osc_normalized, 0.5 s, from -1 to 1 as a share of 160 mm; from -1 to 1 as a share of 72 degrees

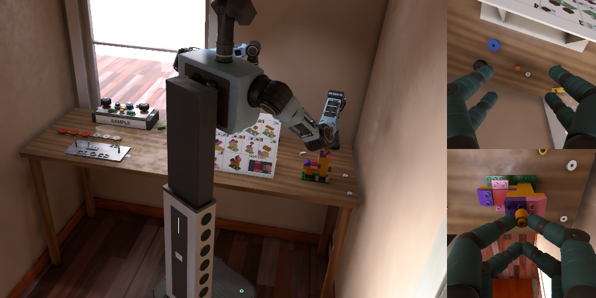R 523 -220 995, -8 -6 -100, 57 -82 1, 9, tips 19 -12 131, 19 13 131, -19 6 128, -19 -4 128. L 448 200 1127, 0 0 -100, -78 63 -1, 62, tips 18 39 131, 19 -39 131, -19 -38 131, -19 38 131. Base. Camera -986 -1025 1904, 62 60 -50, 71 -70 5

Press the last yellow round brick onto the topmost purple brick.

[-0.001, 0.006, -0.085, 0.000, 0.000, 0.000, 1.00, 0.006, 0.006, 0.000, 0.000, -0.007, 0.000, 0.000, 0.000, 0.000, 0.000, 0.000, 0.000, -0.002, 0.001, 0.001, 0.000, 0.000, 0.000, -0.10, 0.000, 0.000, 0.000, 0.000, 0.000, 0.000, 0.000, 0.000, 0.000, 0.000, 0.000, 0.000, 0.000, 0.000, 0.000]
